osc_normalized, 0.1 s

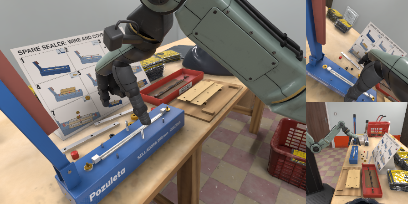R 86 587 145, 0 0 -100, 42 91 0, 81, tips 20 -12 148, 20 124 149, 8 53 90, -14 48 79. Base. Camera -239 406 352, 83 28 -48, 27 -96 -9

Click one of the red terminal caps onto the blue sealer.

[-0.008, 0.050, -0.007, 0.000, 0.000, 0.097, -0.36, 0.001, 0.030, 0.006, -0.001, -0.026, 0.005, 0.000, 0.000, 0.000, 0.000, 0.000, 0.000, 0.000, 0.000, 0.000]
